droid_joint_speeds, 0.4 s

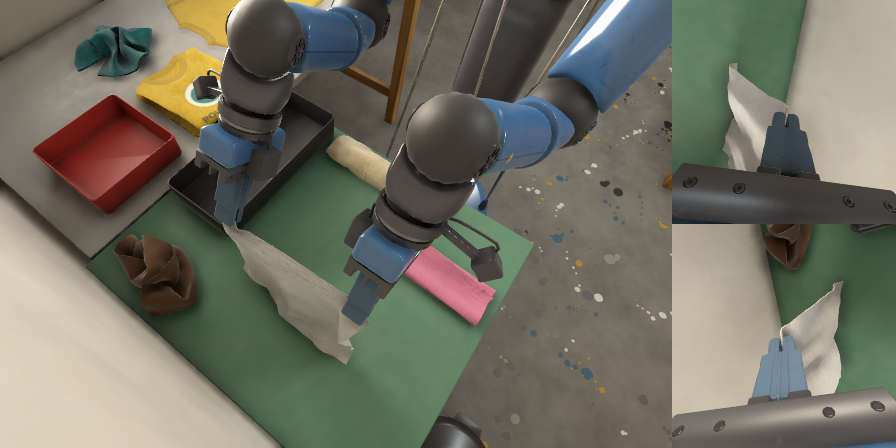R joints -14 24 101 -7 -95 -79, 644 -104 1058, 52 0 -86, -86 0 -52, 2. L joints -14 24 101 -7 -95 -79, 645 107 1059, 52 0 -86, 86 1 52, 2. Torso joints 748. Base. Camera 763 158 1503, -38 -28 -88, -60 80 1

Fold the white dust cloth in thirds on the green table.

[-0.04, -0.21, 0.16, 0.00, -0.03, 0.04, 0.97, -0.04, -0.22, 0.17, 0.00, -0.02, 0.04, 0.97, 0.000, 0.000, 0.000, 0.000]
